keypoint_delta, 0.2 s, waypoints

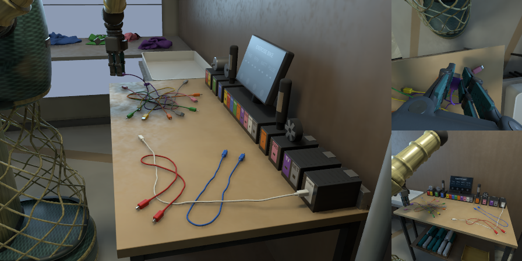R -323 419 1457, 1 100 1, 21 -1 98, 19. Base. Camera 523, 1 43 90, 100 -2 0

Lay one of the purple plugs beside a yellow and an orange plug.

R519480490496500518503501475
